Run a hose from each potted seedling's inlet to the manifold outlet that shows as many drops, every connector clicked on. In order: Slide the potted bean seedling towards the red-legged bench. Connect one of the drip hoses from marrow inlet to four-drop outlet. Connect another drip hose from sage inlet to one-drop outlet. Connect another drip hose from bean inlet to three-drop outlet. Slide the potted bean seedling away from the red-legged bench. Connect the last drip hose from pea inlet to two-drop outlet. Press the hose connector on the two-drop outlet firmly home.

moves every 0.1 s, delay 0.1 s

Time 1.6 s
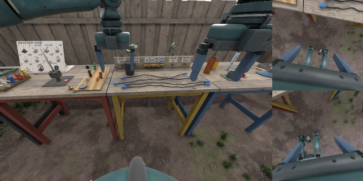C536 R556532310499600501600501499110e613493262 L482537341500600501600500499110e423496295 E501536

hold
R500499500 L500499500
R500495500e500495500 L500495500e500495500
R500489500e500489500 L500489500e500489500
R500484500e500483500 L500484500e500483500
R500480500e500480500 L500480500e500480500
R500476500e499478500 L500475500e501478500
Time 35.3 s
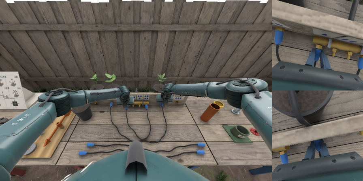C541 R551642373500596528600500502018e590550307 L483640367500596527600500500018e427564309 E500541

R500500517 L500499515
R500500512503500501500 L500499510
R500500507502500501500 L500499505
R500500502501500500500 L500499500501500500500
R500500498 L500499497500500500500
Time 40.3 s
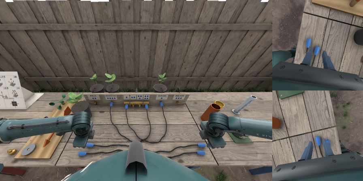C541 R598636299527596500500500400033e632543258 L432634299473596500500500600033e379561273 E500541

L500501501
hold
hold
hold
R501511500 L500511500500502500500
R501521500500500499500 L499522500500504500500
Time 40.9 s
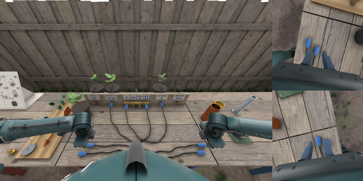C541 R598637299527596500500500400033e632544259 L432635300473596500500500600033e380562273 E500541

R501527500 L499529501500505501500
R501527501e495513510 L499529501500504501500
R501521500 L500522500500503500500
R500512500 L500514500
R500505501500499500500 L500507500
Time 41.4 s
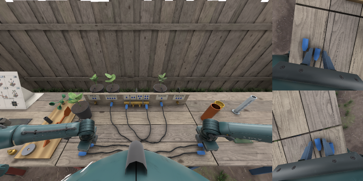C541 R598649299528596500499500400033e629549264 L432648300472596502507500600033e382567274 E500541

L500502500
R500500500
R500500500500500500467 L500501500500500500467
hold
hold
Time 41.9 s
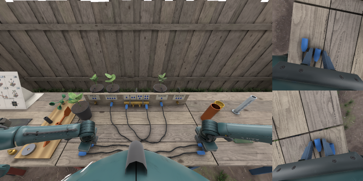C541 R598651299528596500500500400027e629549265 L432650300472596503507499600028e382568274 E500541

hold
hold
hold
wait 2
R500491500 L500489499499501500500e497493501
R500481501500497500500 L501476500499504500500e495487502
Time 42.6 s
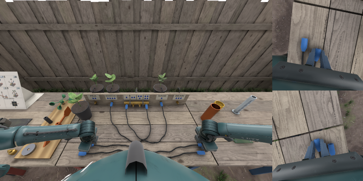C541 R598650299528596500500500400018e629549264 L432649300472596502508500600018e382567274 E500541

R498473505500489500500 L509466507500511500500e498486506
R497470510500481500500 L519465512500517500500e505491513
R494475520500477500500 L532475520500520500500e517498525
R492483529499476500500 L542489526499522500500e529505534
R490491535499476500500 L548497530499523500500e536507537
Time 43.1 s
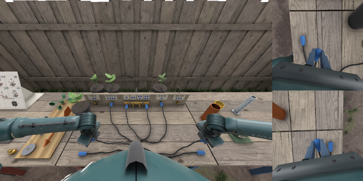C541 R596637306527596508529500404018e631544262 L442635306473596509534500594018e388564284 E500541

R489496536500477500500 L549499530500523499500e538505534
R489498536501477500500 L549498529501523499500
R489498536501476501500 L549498529500523499500
R488498537500476501500 L550499530500523500500
R488498537500476500500 L549499529500523500500
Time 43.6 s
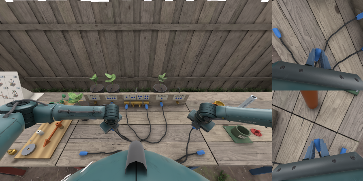C541 R591635325521596519567500426018e627544271 L468634322480596519570501572018e409566300 E500541

R488498537500476500500e489496521 L549499529501523499500e540496519
R488498535500476500500e488495519 L549498528501523499500e539494517
R488498535500476500500 L550498528500523499500e541495514
R489499535500477500500 L549499528500522500500e541496511
R490503535500477500500 L547501529500522500500e540498507
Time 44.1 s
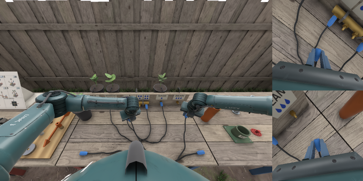C541 R584634344511596526592500461018e620542282 L495633337489596526593501536018e431564308 E500541

R491509532500477500500 L542505529500522499500e537499504
R494515526501478500500 L529513527500519499500
R497518519501482500500 L515520524501516499500
R499513513500489500500 L505518517500510500500
R499506509 L500511511500504500500
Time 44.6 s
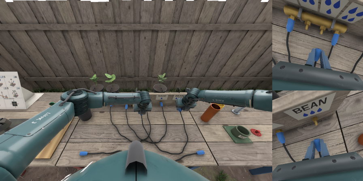C541 R581640357502596529600500496018e614546289 L511638350498596528600501505018e444565309 E500541

R500503504500499500500 L499505506500501500500
R500502502 L500502503
L500501501
hold
hold
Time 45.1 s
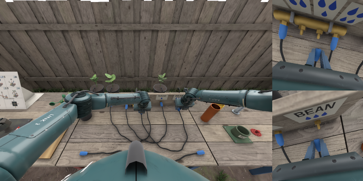C541 R581642360500596529600500500018e612547290 L511641354499596528600501501018e446567308 E500541

hold
R506500505 L496499506500501500500
R511500510500499500500 L493498512
R509500512 L494498514501501500500
R505499512500499500500 L497499512
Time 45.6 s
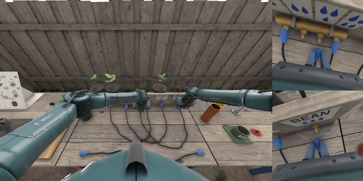C541 R584642364500596529600500500018e612548291 L509641357499596528600501500018e445566308 E500541

R502499510 L499500510
R501500509 L500500509
R500501509 L500500509
R500500509 L500500508
R500499506 L500500505
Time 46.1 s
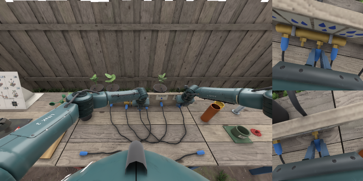C541 R585642368500596529600500501018e609549293 L509640362499596529600501499018e447566308 E500541

hold
hold
R500499507 L499500507501501500500
R500499512502500501500 L499500512
R500499515 L499500515502500500500
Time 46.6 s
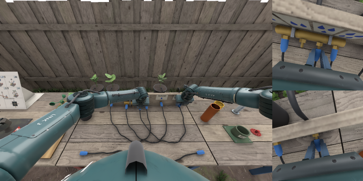C541 R585642371500596528600500501018e607550295 L509640364499596528600501498018e449566309 E500541

R500499516503500500500 L499500517503499500500
R500499519 L499500519504500499500
R500499521504500500500 L499500521
L499500521
hold
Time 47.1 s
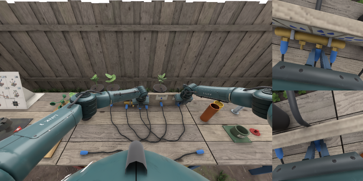C541 R585642374500596528600500501018e605552298 L509641366499596527600501498018e451567310 E500541

R500499512 L499500513
R500499506502500500500 L499500506503500500500
R500499502 L499500501501500500500e494496502
R500499498501500500500 L499500498
R500499498500500500500 L499500497
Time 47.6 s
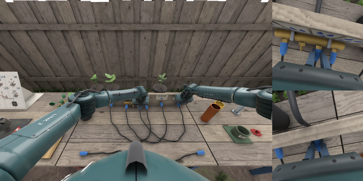C541 R585642371500596529600500501018e607550295 L509640365500596529600501498018e450566308 E500541

hold
hold
hold
L500499499500500500500 B500500500
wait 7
R499499498500500500515 L500499499500500500515
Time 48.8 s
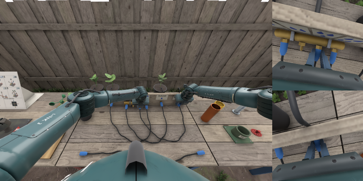C541 R585642371500596529600500501018e607550294 L509640365500596529600501498018e449566308 E500541

hold
R500499498 L500500500
hold
hold
R500495497 L500494496
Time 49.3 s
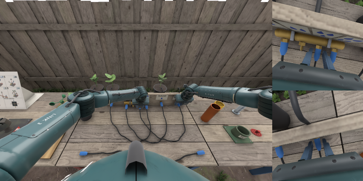C541 R585642371500596529600500501033e607550294 L509640365500596529600501498033e449566308 E500541

R500487492 L499484489499500500532
R501479485500504500500 L492476484502497501500
R502475478500510500500 L481473482507493503540
R503478470500516500500 L467478484511491505540
R504487461500521500500 L455489487512489505540e463491499
